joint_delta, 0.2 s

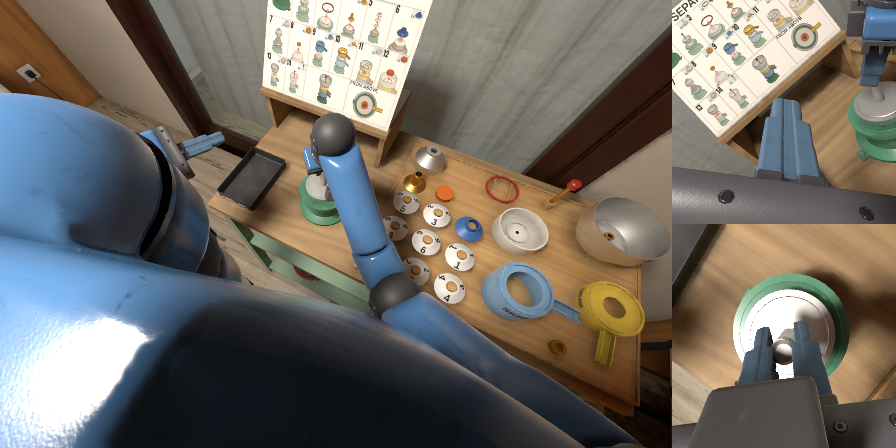R joints -52 35 95 -3 -105 7, 454 251 175, 30 30 -91, 70 -72 0, 17. L joints 82 5 142 93 -107 103, 323 411 324, 92 -33 -21, -39 -63 -67, 0. Torso joints 558. Base. Camera 86 28 723, 40 20 -90, 45 -89 0

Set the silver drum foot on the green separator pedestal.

R500499501500501500523 L500500500500500500501 B500500500
